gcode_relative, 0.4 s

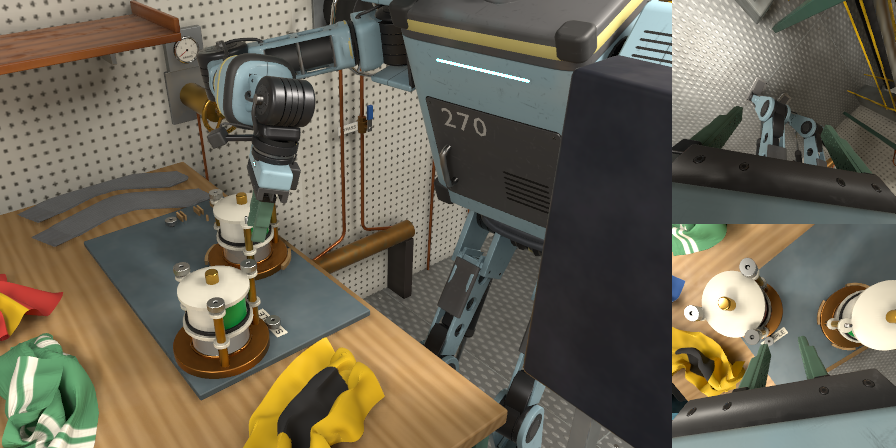R 478 -173 978, 24 -14 -96, -50 -87 0, 39. L 153 222 708, 8 -29 -95, 37 -88 30, 110. Base. Camera 976 542 1487, -59 -63 -51, -72 69 -3

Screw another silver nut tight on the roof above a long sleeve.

T1 G91 G1 X11.5 Y41.4 Z-52.6 A-1.7 B-2.8 C12.9 S39.4
